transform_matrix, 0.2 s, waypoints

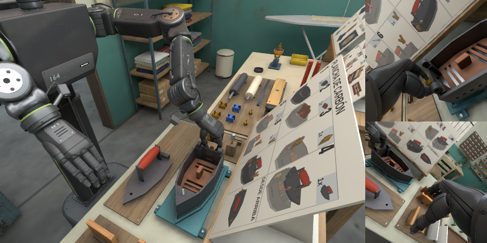R 454 -244 205, 0 0 -100, 100 -1 0, 81, tips 13 -10 103, 18 89 104, 3 89 105, -11 89 102, -24 88 86. L 627 47 75, 3 0 -100, -100 -4 -3, 9, tips 13 -24 105, 13 -55 106, 6 -37 56, -9 -35 49, -18 -34 44. Base. Camera 773 -391 533, -39 69 -61, 88 47 -4
right matrix: 0.010 1.000 0.001 0.454 1.000 -0.010 0.001 -0.244 0.001 0.001 -1.000 0.205; gripper: 0.081; thumb: 0.013 -0.010 0.103; index: 0.018 0.089 0.104; middle: 0.003 0.089 0.105; ring: -0.011 0.089 0.102; little: -0.024 0.088 0.086
left matrix: 0.036 -0.999 0.031 0.627 -0.999 -0.036 0.004 0.047 -0.003 -0.031 -1.000 0.075; gripper: 0.009; thumb: 0.013 -0.024 0.105; index: 0.013 -0.055 0.106; middle: 0.006 -0.037 0.056; ring: -0.009 -0.035 0.049; little: -0.018 -0.034 0.044
base: 0.000 0.000 0.000

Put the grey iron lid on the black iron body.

right matrix: 0.001 1.000 -0.002 0.455 1.000 -0.001 0.001 -0.217 0.001 -0.002 -1.000 0.195; gripper: 0.067; thumb: 0.013 0.001 0.104; index: 0.018 0.077 0.105; middle: 0.003 0.077 0.105; ring: -0.011 0.077 0.102; little: -0.024 0.079 0.090
left matrix: 0.036 -0.999 0.031 0.628 -0.999 -0.036 0.004 0.050 -0.003 -0.031 -1.000 0.104; gripper: 0.022; thumb: 0.013 -0.014 0.105; index: 0.013 -0.065 0.106; middle: 0.005 -0.037 0.060; ring: -0.008 -0.033 0.052; little: -0.017 -0.033 0.047
base: 0.001 0.000 0.000
